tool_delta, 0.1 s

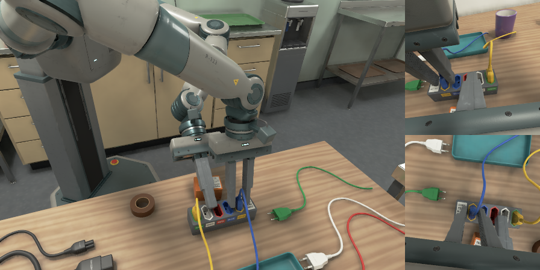R 109 486 405, 8 97 -25, -95 0 -30, 26. L 44 490 395, 26 51 -82, -95 0 -31, 0. Camera 546, 3 60 80, 100 -5 0

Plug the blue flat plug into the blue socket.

R500500500500500500474 L487499507500498500500
